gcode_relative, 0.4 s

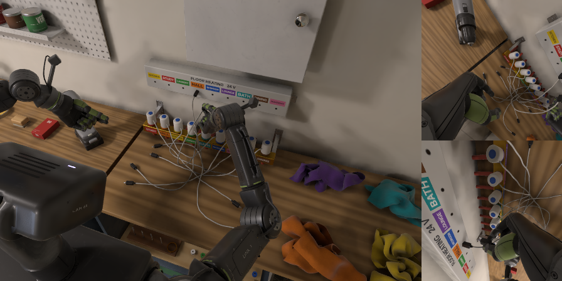R 646 -38 252, 64 76 -9, 3 -15 -99, 1, tips 19 35 125, 16 56 126, 6 45 63, -10 43 56, -22 42 51. L 441 220 299, 24 -86 -44, -37 -50 78, 16, tips 15 -25 125, 15 -68 125, 7 -44 74, -10 -40 66, -21 -39 59. Base. Camera -59 -299 875, 66 22 -72, 33 -94 1

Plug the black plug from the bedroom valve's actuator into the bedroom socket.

T1 G91 G1 X46.5 Y-0.4 Z0.2 A3.9 B1.1 C-4.1 S0.1
T2 G91 G1 X0.2 Y0.3 Z-0.1 A0.0 B0.0 C0.0 S15.9
